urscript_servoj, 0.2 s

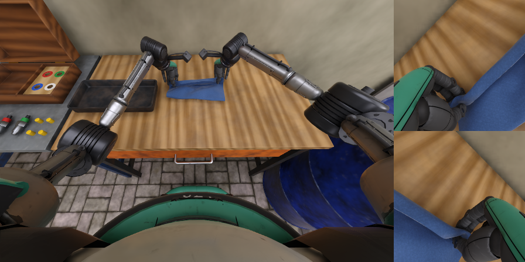R joints 70 24 -68 68 46 -66 37, 644 -103 836, -13 -2 -99, 99 10 -13, 0, tips 14 46 121, 19 59 125, 4 58 124, -13 53 122, -28 56 109. L joints 49 13 -32 76 21 -80 21, 621 111 838, -14 1 -99, -98 10 14, 0, tips 15 -47 121, 23 -58 125, 5 -57 124, -12 -54 122, -28 -56 109. Torso joints 251. Base. Head 0 54. Camera 121 0 1285, 48 0 -88, 0 -100 0
servoj([1.2266, 0.4130, -1.1875, 1.1864, 0.8060, -1.1530, 0.6501]) # right
rq_move(255) # right
set_thumb([0.014, 0.046, 0.121]) # right
set_index([0.019, 0.059, 0.125]) # right
set_middle([0.004, 0.058, 0.124]) # right
set_ring([-0.013, 0.053, 0.122]) # right
set_little([-0.028, 0.056, 0.109]) # right
servoj([0.8609, 0.2286, -0.5640, 1.3249, 0.3731, -1.3985, 0.3741]) # left
rq_move(255) # left
set_thumb([0.015, -0.047, 0.121]) # left
set_index([0.023, -0.058, 0.125]) # left
set_middle([0.005, -0.057, 0.124]) # left
set_ring([-0.012, -0.054, 0.122]) # left
set_little([-0.028, -0.056, 0.109]) # left
set_torso([0.251])
set_base([0.000, 0.000, 0.0000])
set_head([-0.0006, 0.9509])

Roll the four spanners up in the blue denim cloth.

servoj([1.2236, 0.4126, -1.1888, 1.1850, 0.7978, -1.1430, 0.6532]) # right
set_thumb([0.019, 0.070, 0.108]) # right
set_index([0.019, 0.040, 0.117]) # right
set_middle([0.005, 0.051, 0.121]) # right
servoj([0.8664, 0.2242, -0.5646, 1.3091, 0.3726, -1.3909, 0.3703]) # left
set_thumb([0.019, -0.069, 0.109]) # left
set_index([0.020, -0.041, 0.118]) # left
set_middle([0.005, -0.051, 0.121]) # left
set_little([-0.027, -0.057, 0.109]) # left
